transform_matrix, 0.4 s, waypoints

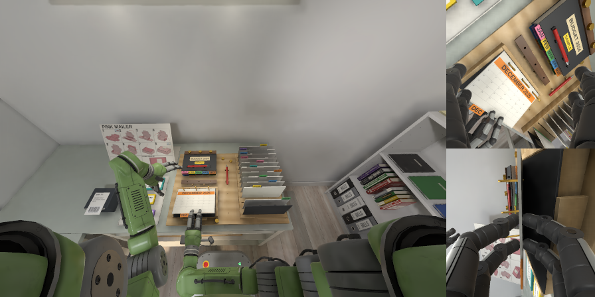R 328 129 89, 98 1 -21, -21 0 -98, 1, tips 18 -8 146, 18 9 146, -18 9 147, -18 -8 146. L 450 254 220, 30 -21 -93, 75 -54 37, 126, tips 18 74 147, 18 -74 147, -18 -74 147, -18 74 147. Base. Camera 108 0 859, 63 -1 -77, -1 -100 0
right matrix: 0.009 -0.207 0.978 0.328 -1.000 -0.003 0.009 0.129 0.001 -0.978 -0.207 0.089; gripper: 0.001; thumb: 0.018 -0.008 0.146; index: 0.018 0.009 0.146; middle: -0.018 0.009 0.147; ring: -0.018 -0.008 0.146
left matrix: 0.584 0.753 0.303 0.450 0.812 -0.543 -0.214 0.254 0.003 0.371 -0.929 0.220; gripper: 0.126; thumb: 0.018 0.074 0.147; index: 0.018 -0.074 0.147; middle: -0.018 -0.074 0.147; ring: -0.018 0.074 0.147
base: 0.000 0.000 0.000

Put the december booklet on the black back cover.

right matrix: 0.009 -0.237 0.971 0.319 -1.000 0.003 0.010 0.129 -0.005 -0.971 -0.237 0.084; gripper: 0.003; thumb: 0.018 -0.008 0.145; index: 0.018 0.010 0.146; middle: -0.018 0.010 0.146; ring: -0.018 -0.007 0.145
left matrix: 0.584 0.753 0.302 0.450 0.812 -0.544 -0.214 0.254 0.003 0.370 -0.929 0.220
